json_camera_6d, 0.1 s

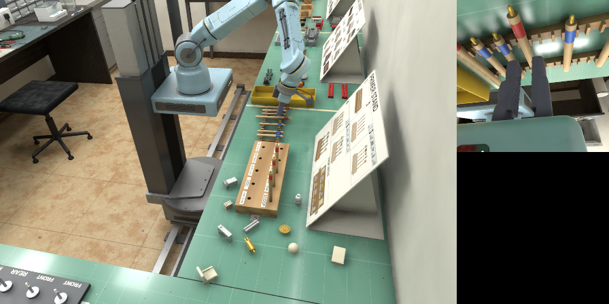R 189 -151 1308, -19 74 64, -19 61 -77, 14. Base. Camera 743, -7 -79 -61
{"arm": {"position": [0.189, -0.151, 1.308], "rotation": [0.964, 0.264, -0.029, -0.191, 0.612, -0.767], "gripper": 0.014}, "base": [0.000, 0.000, 0.000]}

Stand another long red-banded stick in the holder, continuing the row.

{"arm": {"position": [0.182, -0.141, 1.319], "rotation": [0.964, 0.264, -0.030, -0.192, 0.613, -0.767], "gripper": 0.014}, "base": [0.000, 0.000, 0.000]}
